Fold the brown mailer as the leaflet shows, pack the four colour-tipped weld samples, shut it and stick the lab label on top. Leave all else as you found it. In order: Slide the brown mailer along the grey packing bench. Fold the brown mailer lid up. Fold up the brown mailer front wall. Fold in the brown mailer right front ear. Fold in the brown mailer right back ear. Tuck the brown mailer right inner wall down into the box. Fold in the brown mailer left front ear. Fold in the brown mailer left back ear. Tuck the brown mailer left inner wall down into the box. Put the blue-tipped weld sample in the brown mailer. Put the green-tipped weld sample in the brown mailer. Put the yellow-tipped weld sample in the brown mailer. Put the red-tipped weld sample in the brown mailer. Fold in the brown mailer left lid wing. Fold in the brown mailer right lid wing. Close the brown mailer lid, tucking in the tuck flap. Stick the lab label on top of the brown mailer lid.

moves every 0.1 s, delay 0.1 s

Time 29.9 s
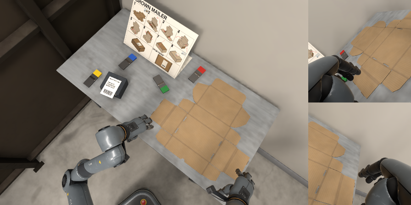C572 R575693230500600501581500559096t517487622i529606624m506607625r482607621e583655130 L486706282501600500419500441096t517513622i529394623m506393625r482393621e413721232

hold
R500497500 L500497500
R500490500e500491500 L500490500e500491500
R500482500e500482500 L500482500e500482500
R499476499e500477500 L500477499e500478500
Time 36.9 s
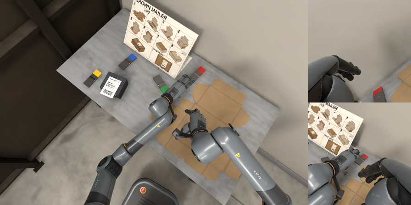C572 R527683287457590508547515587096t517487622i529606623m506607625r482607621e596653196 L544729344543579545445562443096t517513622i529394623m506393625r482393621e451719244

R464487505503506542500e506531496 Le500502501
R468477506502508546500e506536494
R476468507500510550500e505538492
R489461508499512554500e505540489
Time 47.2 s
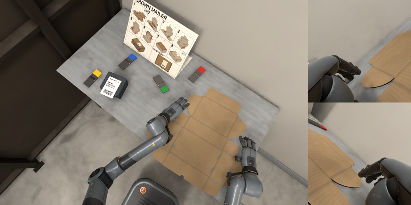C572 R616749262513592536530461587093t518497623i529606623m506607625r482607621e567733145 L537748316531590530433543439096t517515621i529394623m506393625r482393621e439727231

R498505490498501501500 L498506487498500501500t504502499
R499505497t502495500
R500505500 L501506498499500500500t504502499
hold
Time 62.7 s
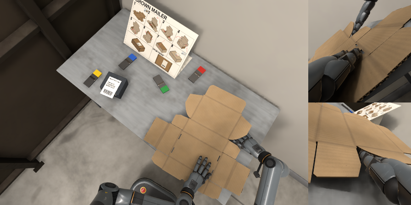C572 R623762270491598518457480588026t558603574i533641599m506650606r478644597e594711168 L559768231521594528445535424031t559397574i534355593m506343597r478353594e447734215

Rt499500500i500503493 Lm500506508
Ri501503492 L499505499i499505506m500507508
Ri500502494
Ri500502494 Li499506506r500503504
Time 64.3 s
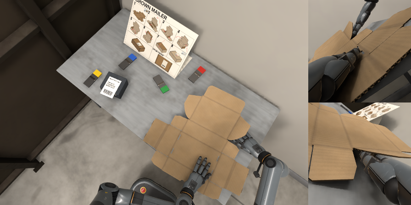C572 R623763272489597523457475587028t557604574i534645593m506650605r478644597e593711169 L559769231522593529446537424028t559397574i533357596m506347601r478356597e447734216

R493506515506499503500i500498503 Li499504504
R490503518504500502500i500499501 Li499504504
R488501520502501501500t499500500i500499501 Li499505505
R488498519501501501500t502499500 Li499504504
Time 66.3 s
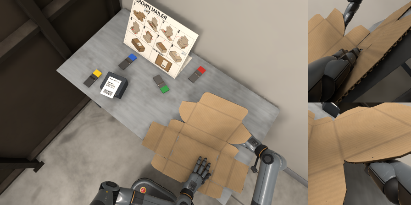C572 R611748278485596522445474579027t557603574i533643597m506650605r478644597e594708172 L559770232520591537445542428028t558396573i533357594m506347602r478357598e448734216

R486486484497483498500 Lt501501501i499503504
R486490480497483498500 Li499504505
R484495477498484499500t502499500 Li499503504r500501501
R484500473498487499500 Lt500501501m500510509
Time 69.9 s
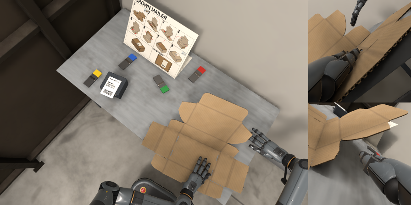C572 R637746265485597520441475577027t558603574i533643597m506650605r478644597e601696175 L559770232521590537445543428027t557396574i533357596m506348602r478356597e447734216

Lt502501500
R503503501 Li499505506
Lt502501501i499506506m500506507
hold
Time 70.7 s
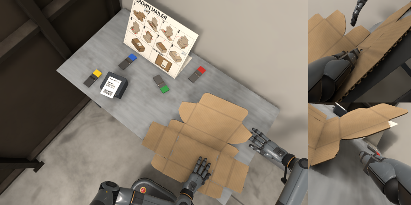C572 R637746265485597519441476577027t558603574i533643597m506650605r478644597e601695176 L559770232521590537446542428028t557396574i533357596m506347602r478356597e447734216

R515498478497495498500 L500502501493496504500t504501500
R516498464496493497500 L500494500492492503500m500504505
R508501457495493496500 L499487499493490502500t501500500i499505506m500505505
R498504455493493494500 L494480497496489500500i499504505m500504504
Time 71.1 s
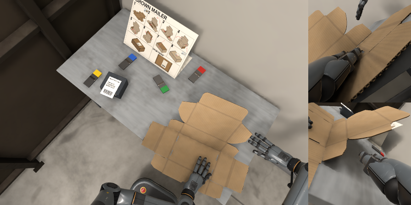C572 R642746253488598515435481573027t558603574i533643597m506650605r478644597e604698167 L559768232518593533451537421027t561398574i533360599m506349604r478356597e450735212

R491505455493493493500e505517454 L489473495500488499500i500501501m500501501
R483505457493491494500 L484470493503487498500i500496496m500496496
R474506461493489494500 L482470492505486498500t498499500i501495494m500495495e504502490
R476505472495491495500 L481469491506486498500
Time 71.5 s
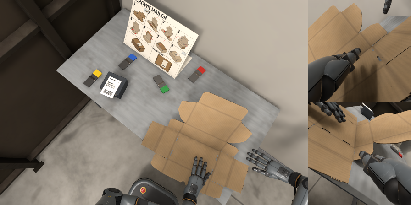C572 R637747234497600504425495566027t558603574i533643597m506650605r478644597e605705148 L554757230514592536467539414026t560397574i533360600m506350605r478356597e451736207

R487503487497495498500 L480468491507486498500
L484476493506489499500t501500500i500499499m500498497
L493489497503494500500
L498497500t499500500
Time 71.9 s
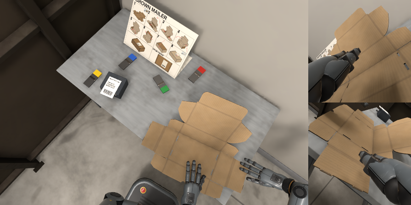C572 R633748229501600500421500561027t558603574i533643597m506650605r478644597e605706144 L546745227510588546483547413029t560397574i533357596m506347602r478356597e453737203

Rm500500499 Lt497499500m500498498
Lm500499498
Rm500500499 Lt499499500m500498497
Rm500505494 Lt499500500m500500499
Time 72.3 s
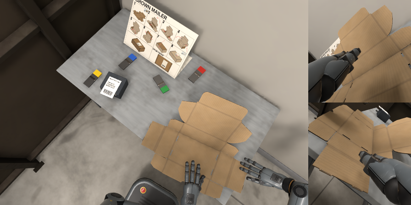C572 R632748229500600500421500561026t558603574i533643597m506648608r478644597e605706145 L546745227509588546483547413028t558397574i533357596m506347601r478356597e453737203

R499499499 Lt500501500m500501500
Rm500505494 Lt497499500m500501501
R499499499 Lt493497500
Rm500503496 Lt495498500
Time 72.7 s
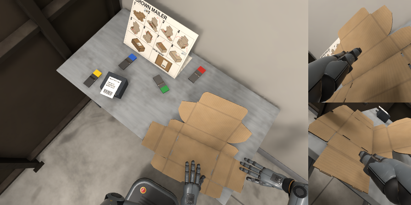C572 R632748229500600500421500561027t558603574i533643597m506650605r478644597e605706144 L546745227509588546483547413029t559397574i533357596m506347601r478356597e453737203

Lt499500500
Lt503501500
Rt509495502i500499501 Lt502501500
Rt527468516i499495504m500499499r500499501 Lt501500500
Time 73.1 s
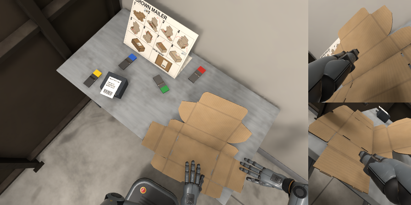C572 R632748229500600500421500561027t559603574i533643597m506650605r478644597e605706144 L546745227509588546483547413028t557396574i533357596m506347601r478356597e453737203

Rt521430534i499492507m500491502r501495503 Lt501500500
Rt486399539i499490507m500483503r501490506
Rt436392517i499492505m500483500r501490505
Rt442429500m500493497r500495502 Lt501500500
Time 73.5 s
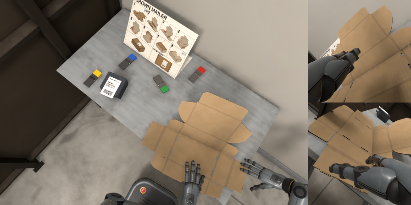C572 R632748229500600500421500561096t572518615i532633605m506635610r479636602e605706144 L546745227509588546483547413028t559397574i533357596m506347601r478356597e453737203

Rt461464488m500499498r500497501
Rt485487492m500500499r500498500 Lt499500500
Lt499500500
Lt504503501i500503504m500501501
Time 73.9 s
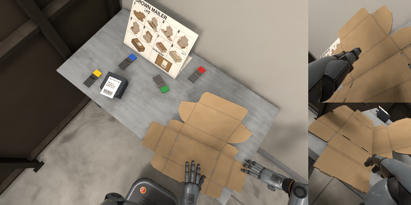C572 R632748229500600500421500561096t518464608i532630606m506631608r479631604e605706144 L546745227509588546483547413029t560398574i533357596m506347601r478356597e453737203

Lt519524515i499510511m500510509r502515512
Rt500499499 Lt517553534i497524521m500523518r506559522
Lt491579545i497526520m500536520r508594495
Lt447588535i497525515m500534513r506581456
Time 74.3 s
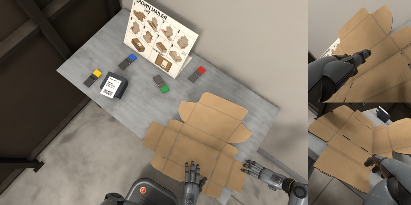C572 R632748229500600500421500561096t517464607i532630606m506631608r479631604e605706144 L546745227509588546483547413047t579433597i531374613m506364615r482398619e453737203

Lt445564517r503541451
L500500500t461531502i499507503m500509501
Lt487515497r500501492
Lt492507497r500500497
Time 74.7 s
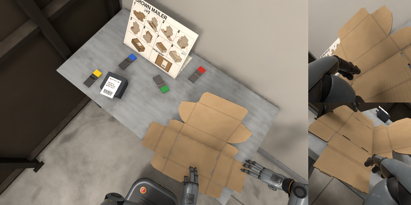C572 R632748229500600500421500561096t517463607i532630606m506631608r479631604e605706144 L546745227509588546483547413096t523507624i529393623m506392624r487460569e453737203

Lt495504498
R498500501 L500501500
R482503507500498499500 L500504499501500500500
R464506513499494498500 L499508499502500500500
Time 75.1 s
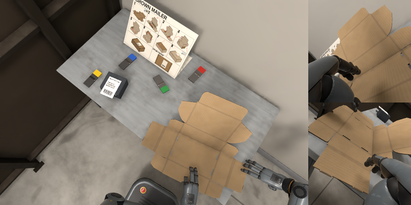C572 R631748229500600500421500561096t517463607i532630606m506631608r479631604e604707144 L546745227509588546483547413096t517513621i529393623m506393624r487460567e453737203

R455507516498493498500 L499509499502500499500
R454507518498493498500 L498510500502500499500
R458507517499493498500 L499510500503500499500
R464506515499495498500 L500510499503501500500
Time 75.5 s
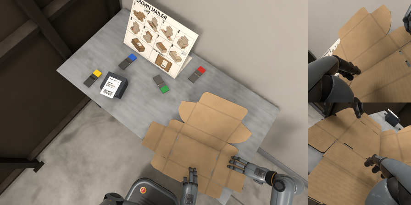C572 R613751237504600497415505552096t517463607i532630606m506631608r479631604e601711147 L546749227510587549484550415096t517513621i529393623m506393624r487460567e451737204

R469506514499497498500 L501508499503501500500
R472506514500497499500 L501506500503500499500
R479506511500498499500 L501506501503500499500
R486506507 L501506501503500499500
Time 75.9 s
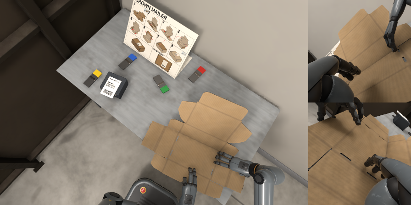C572 R600754243506600497412507548096t517463607i532630606m506631608r479631604e598713152 L546753227511584553484554418096t517513621i529393623m506393624r487460567e451737204

R493507504500499500500 L501506501503500500500
R497508501 L501506501503500500500
R499510500 L501507501503500499500
R500512500 L501506502503500499500
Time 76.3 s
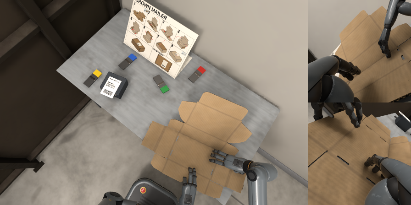C572 R597756244506600498412507547096t517463607i532630606m506631606r479631604e597714152 L547755227511581557484558420096t517513621i529393623m506393624r487460567e451737205

R499511500 L500504503
R499510500
Rm500500503 L500501502500500500500
Rm500499504
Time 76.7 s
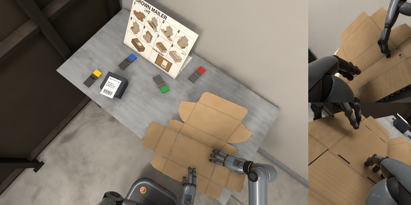C572 R597757245504600499412504547096t517463607i532630606m506632605r479631604e597714152 L547756228512580559485560422096t517513621i529393623m506393624r487460567e451737205

Ri500500501 Lt500494502i500502501m500503500
R499509499m500498504 Lt500489502i499508501m500509500
R499510500m500498504 L500500502500500500500t500486501i499511501m500513500
R499511500 L504501509504500499500i499511500m500513500
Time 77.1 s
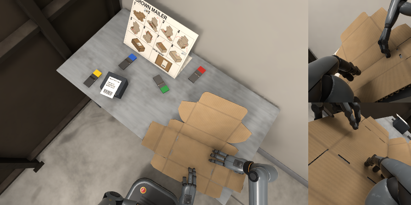C572 R597757245504600500412503547096t517463607i532630606m506633606r479631604e597714152 L547757228512580559485560422090t517506623i528400625m506399624r487460567e451737205

Rm500496505 L507500515509500498500t500502501i499512500m500513500e507497513
Ri500499500 L506491509514502497500t501506501i499513500m500512500
R500510497m500493506 L502481496516504497500t502504501i499513500m500512500
Rm500492506 L500477491512505497500i499512500m500512500
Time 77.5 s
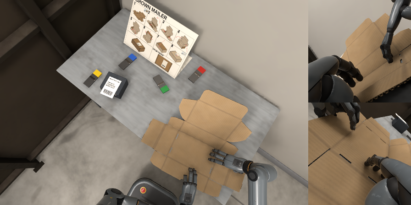C572 R597757245503600500412503548096t517463607i532631606m506636605r479631604e596714152 L548754230516569571485572432076t516508623i527416625m506416624r487460567e452735210

R500510496i500498501m500490506 L500478495507505498500i499512500m500512500
Rm500489507 L502480502500505500500t500492502i500501500m500500499r500500499
Rm500488507 L504481506494506502500m500497500r500500498
Rm500488507 L506482510488506504500t500486503i500500499m500499500r500500497
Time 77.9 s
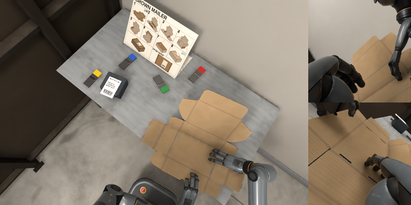C572 R597757245503600500412503548096t517463607i532630606m506635605r479631604e596714152 L549744229523564573481577438068t516510623i526425625m506425624r487460566e450735214

Rm500487508 L507484514485505505500t501485502i500504499m500504499
Ri500498502m500486508 L507489514486504505500t501485502r500499498e501499504
Rm500485508 L506494511488503504500t501487501i500503500m500503499e502499504
L505496510490503504500t500489501i500503500m500503500r500500499
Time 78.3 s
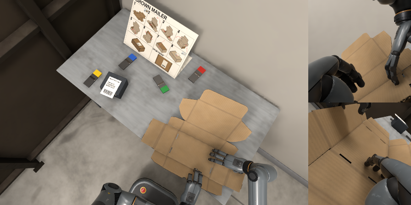C572 R597757245503600500412502548096t517463607i532630606m506635605r479631604e596714152 L551739233522579557471562427056t517500625i526428624m506427623r487459563e450734215

Rm500484508 L505495510490502504500t500489501i500504500m500504500r500500499
R502510496m500483509 L505496509490502504500t500488500i500504500m500504500r500500499
Ri500499501m500483509 L505498509490502504500t500488500i500504500m500504500r500500499
Rm500482509 L505499509490502504500t500487499i500504499m500504499r500500499
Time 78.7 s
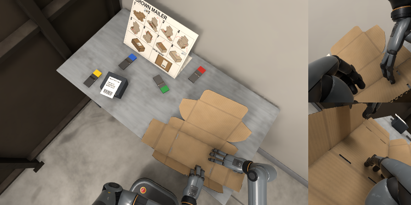C572 R596757246503600500412503548096t517463607i532629607m506634606r479631604e596714152 L553738236519588544465548420045t517493625i525432624m506431623r487459562e452734214

L505498510490502504500t500487499i500505499m500505499
Rm500481509 L507498512488502505500t500485498i499506499m500506499r500500499
L508499515485503507500t501481497i499511499m500510499
Rm500480509 L509500517486502507500t501479496i499512498m500511498
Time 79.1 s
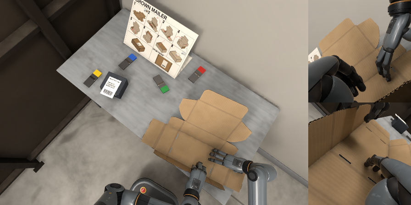C572 R596757246503600500412503548096t517463607i532629607m506634606r479631604e596714152 L555738239514595528459531414030t517485624i525439623m506438622r487459561e457734214

Ri500501500m500480510 L509500517490501505500t499493500i501492502m500492503r500501505e517497506
Rm500479510 L508501516494500502500t499497500i501484502m500486503e512497508
L507502515i501485502r500500505e507497506
Rm500479510 L506504513501500500500e502497508
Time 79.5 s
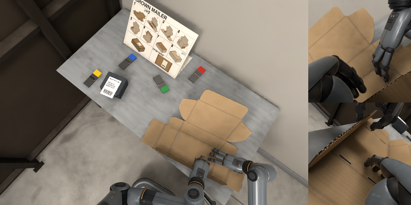C572 R596757246503600500412502548096t517463607i532630607m506633606r479631604e596715152 L558738245508598515456518412031t517480624i525433624m506433624r487460566e462733216

Rm500479510 L505507512502500500500t499494499e499496512
Ri500499499m500478510 L505509512t499493499e498496513
L505510511t499493499e498496513
L504512510501499500500t499493499e496496512
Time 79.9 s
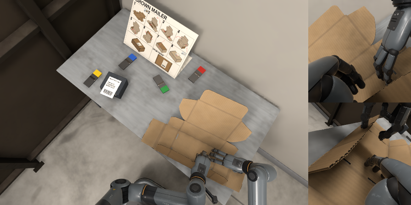C572 R596757246503600500412502548096t517463607i532629606m506632607r479631604e596714152 L560740249509598517456519412033t517479624i526430624m506430624r487460567e462731221

Rm500478510 L504512508502499499500t499493499e495496511
Ri500501500 L503513508e495497511
Rm500477510 L503514508501500500500e496497511
L503516509e496496510
